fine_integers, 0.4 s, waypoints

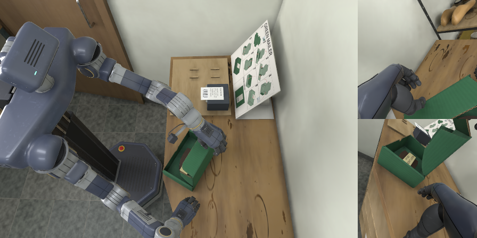R 501 -293 908, 3 5 -100, 43 90 5, 96, tips 15 -13 123, 21 106 124, 4 107 125, -13 107 121, -28 103 103. L 595 -82 1124, 7 -4 -100, -90 42 -8, 28, tips 15 -27 124, 21 -69 125, 4 -71 125, -12 -71 122, -27 -73 109. Base. Camera 584 -415 2022, -12 44 -89, 99 12 -8
50131,-29348,90795,6981,30478,829,9600,1453,-1260,12283,2098,10562,12424,375,10660,12530,-1267,10693,12142,-2792,10274,10315,59503,-8237,112369,-16618,26127,-1094,2760,1526,-2744,12380,2099,-6922,12530,400,-7085,12486,-1201,-7088,12154,-2735,-7290,10910,0,0,0

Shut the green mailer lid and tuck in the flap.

50093,-29253,90889,6979,30475,815,9575,1462,-1266,12306,2091,10556,12426,368,10681,12526,-1257,10734,12188,-2819,10478,10263,60194,-8595,111393,-16598,26068,-1219,3199,1518,-2355,12406,2104,-7080,12531,397,-7049,12486,-1204,-7081,12157,-2728,-7275,10910,3,8,-2
